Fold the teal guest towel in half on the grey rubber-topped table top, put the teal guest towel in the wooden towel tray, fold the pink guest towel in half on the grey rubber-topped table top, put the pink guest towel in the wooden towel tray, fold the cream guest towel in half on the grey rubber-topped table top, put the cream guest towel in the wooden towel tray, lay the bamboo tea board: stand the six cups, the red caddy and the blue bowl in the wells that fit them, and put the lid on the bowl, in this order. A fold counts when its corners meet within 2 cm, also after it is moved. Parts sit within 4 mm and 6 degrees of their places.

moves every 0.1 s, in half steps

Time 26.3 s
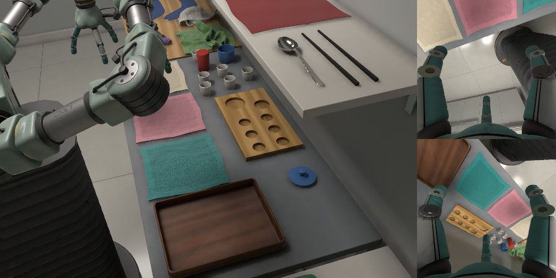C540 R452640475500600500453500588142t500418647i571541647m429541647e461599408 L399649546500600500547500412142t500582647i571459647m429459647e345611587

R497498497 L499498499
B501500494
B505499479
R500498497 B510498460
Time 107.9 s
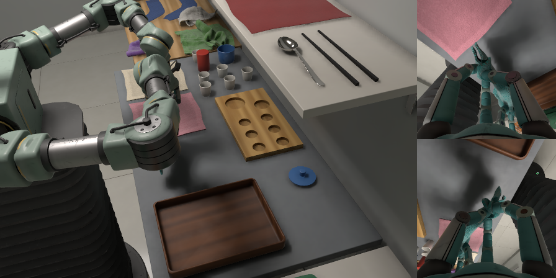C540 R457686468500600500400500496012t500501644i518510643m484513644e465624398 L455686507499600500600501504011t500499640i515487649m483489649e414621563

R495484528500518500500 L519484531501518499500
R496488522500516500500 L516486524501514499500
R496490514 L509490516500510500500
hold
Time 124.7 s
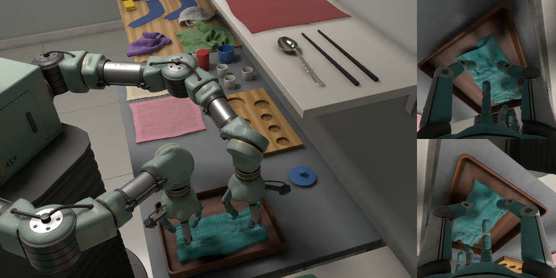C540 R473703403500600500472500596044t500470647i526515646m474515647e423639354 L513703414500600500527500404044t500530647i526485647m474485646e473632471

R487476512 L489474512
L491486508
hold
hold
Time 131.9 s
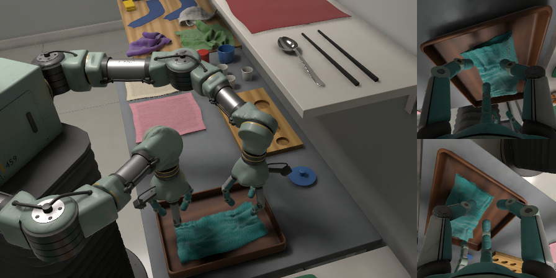C540 R467699412500600500472500596044t500470647i526515646m474515647e424636356 L513705425487599492554501416056t500536647i531482647m469482646e474634483

L509512474507470505500
L509512474507470505500
L507512472507470505500
L507516475507472505500
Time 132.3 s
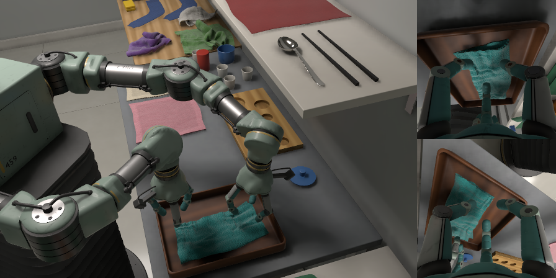C540 R467699412500600500472500596044t500470647i526515646m474515647e424636356 L515707420485599494566505425056t500536647i531482647m469482646e474636474

L506522476505476506500
L502532485504484504500
L499538490
L496536496
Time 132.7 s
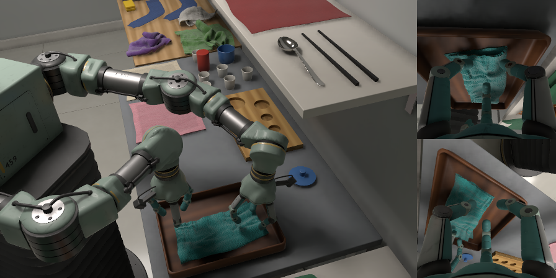C540 R467699412500600500472500596044t500470647i526515646m474515647e425636356 L516712418483598495573509432056t500536647i531482647m469482646e472640466

L494528500
hold
L494506502
hold
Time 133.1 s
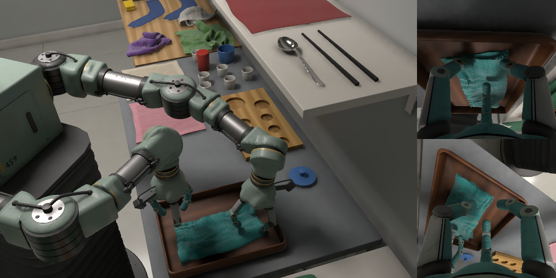C540 R467699412500600500472500596044t500470647i526515646m474515647e425636356 L516715418483598494573509432055t500536647i531482647m469482646e471643464

hold
hold
L493496501500498500500
Lt500504500i504498500m496498500
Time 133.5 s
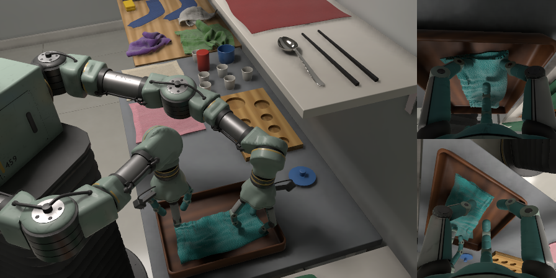C540 R467699412500600500472500596044t500470647i526515646m474515647e425636356 L516716418483598494573509432055t500536647i531482647m469482646e471643464

L491498502t500513500i513493500m489494500
L490498504500496500500t500516500i518489499m486492500
L488498505i518489499
L487496506500494500500i514492499
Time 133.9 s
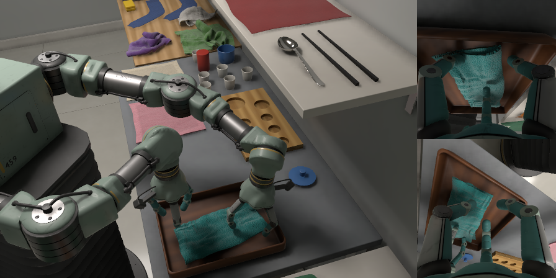C540 R467699412500600500472500596044t500470647i526515646m474515647e424636356 L516716418483598494574509433088t500551647i547472646m457475646e471643465

L487496506i510495499
L487496506500494500500i505497499
L487496506i502499500
L486496505500496500500i499501500
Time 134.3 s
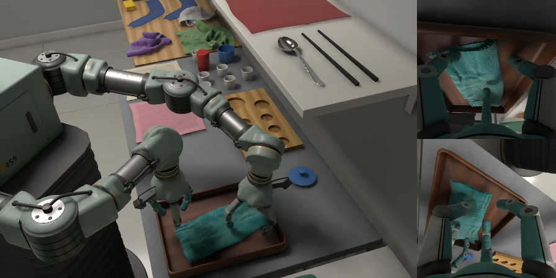C540 R467699412500600500472500596044t500470647i526515646m474515647e424636356 L514716419483598494576509435094t500552647i553469645m455474646e472642469

L486496505i497502501
L487496506500496500500i496502501
L488496505i495503501
L488496505499496499500i495502501
